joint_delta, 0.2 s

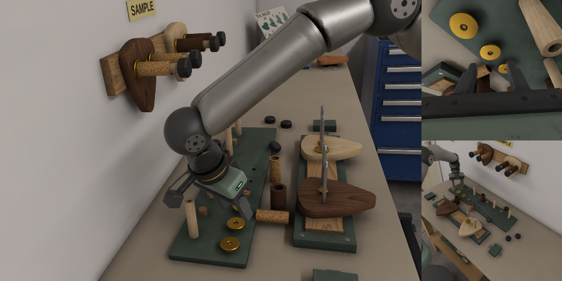R joints -24 50 4 72 -16 80 -27, 568 201 61, -21 -37 -91, 86 -51 0, 49. Torso joints 533. Base. Camera 430 763 482, 27 -87 -42, -96 -26 -9

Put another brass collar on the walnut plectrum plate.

R499502500499498500497500 B500500500
